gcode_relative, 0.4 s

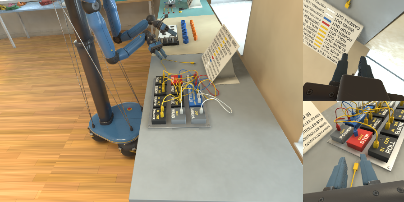R 474 -114 133, 54 -68 -49, -78 -63 1, 30. L 568 149 197, 84 -22 -50, 1 92 -40, 26. Base. Camera 541 -1530 807, -10 79 -60, 99 6 -9

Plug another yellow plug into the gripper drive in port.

T1 G91 G1 X5.4 Y5.4 Z-70.7 A0.4 B0.0 C-1.3 S29.7
